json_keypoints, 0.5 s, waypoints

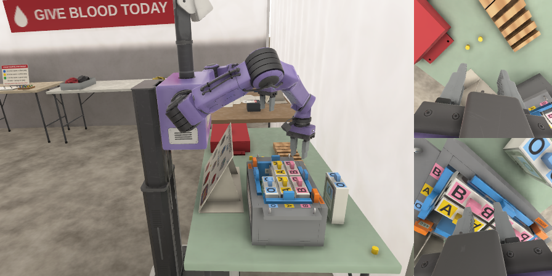R 487 -81 249, 0 0 -100, 76 -65 0, 36. L 420 379 316, 0 0 -100, 64 -77 0, 54. Base. Camera 215 -1118 724, -8 93 -36, 100 7 -5
{"right": {"points": [487.6, -80.9, 369.4, 466.0, -62.8, 249.5, 508.2, -99.2, 249.3]}, "left": {"points": [419.8, 378.2, 436.5, 443.8, 350.2, 316.5, 396.6, 406.8, 316.5]}, "base": [0.0, 0.0, 0.000]}

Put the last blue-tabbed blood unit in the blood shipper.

{"right": {"points": [608.0, -131.2, 352.9, 580.7, -129.1, 232.8, 636.2, -134.3, 233.0]}, "left": {"points": [419.9, 378.4, 436.3, 443.9, 350.4, 316.3, 396.7, 406.9, 316.3]}, "base": [0.2, 0.0, 0.000]}
